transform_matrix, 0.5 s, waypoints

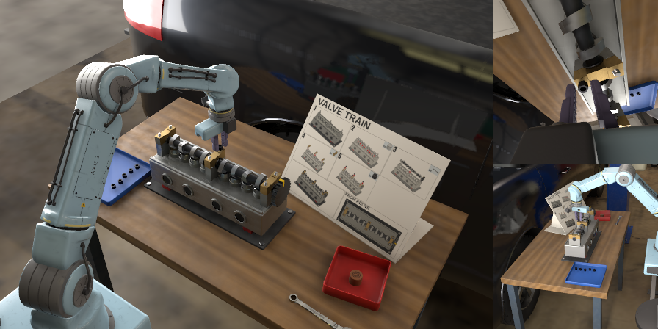R 634 15 195, 1 -1 -100, -98 22 -1, 21. Base. Camera -224 -666 1030, 63 44 -64, 57 -82 0
matrix: -0.215 -0.976 0.006 0.634 -0.977 0.215 -0.005 0.015 0.004 -0.007 -1.000 0.195; gripper: 0.021
base: 0.000 0.000 0.000

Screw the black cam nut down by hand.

matrix: 0.776 -0.631 0.005 0.630 -0.631 -0.776 -0.008 0.025 0.009 0.003 -1.000 0.195
